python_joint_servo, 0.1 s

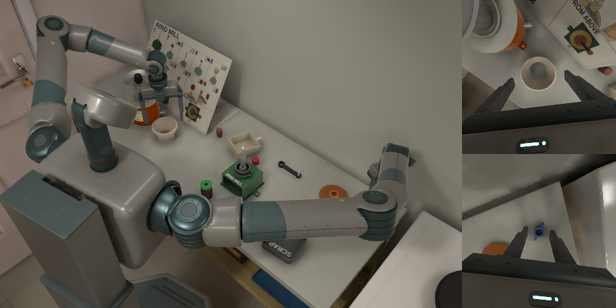R joints 100 63 -119 74 -80 72 -131, 618 -596 24, 0 0 -100, -65 -76 0, 54. L joints 114 44 -124 113 -80 68 -78, 556 249 98, 0 0 -100, 63 -77 0, 126. Torso joints 644. Base. Camera -386 -627 1217, 59 36 -72, 51 -86 0
right.servo_j([1.750, 1.097, -2.082, 1.286, -1.388, 1.258, -2.291])
right.gripper.move(0.054)
left.servo_j([1.990, 0.760, -2.158, 1.975, -1.395, 1.195, -1.363])
left.gripper.move(0.126)
torso.move(0.644)
base.move(0.000, 0.000, 0.000)

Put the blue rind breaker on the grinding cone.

right.servo_j([1.733, 1.094, -2.081, 1.281, -1.390, 1.241, -2.293])
